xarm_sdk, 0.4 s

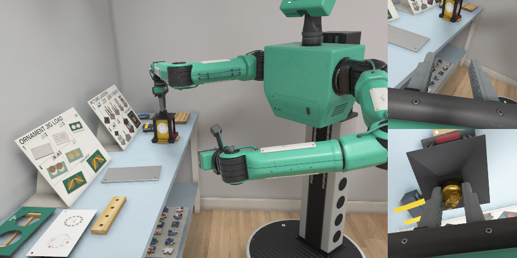R 373 -666 181, -1 0 -100, 70 71 0, 26. L 609 61 231, -30 -93 -20, -95 31 0, 47. Base. Camera 1156 821 637, -52 -79 -33, -83 56 -5
right.set_servo_cartesian([372.9, -666.4, 180.9, -179.7, -0.3, 135.2])
right.set_gripper_position(201)
left.set_servo_cartesian([608.5, 61.2, 231.3, 178.6, -78.6, -106.5])
left.set_gripper_position(360)
base.move(0.0, 0.0, 0.0)

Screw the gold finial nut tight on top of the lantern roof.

right.set_servo_cartesian([373.2, -667.3, 181.0, -179.7, -0.4, 134.7])
right.set_gripper_position(356)
left.set_servo_cartesian([608.7, 61.3, 231.2, 178.6, -78.7, -106.5])
base.move(0.0, -0.2, 0.0)
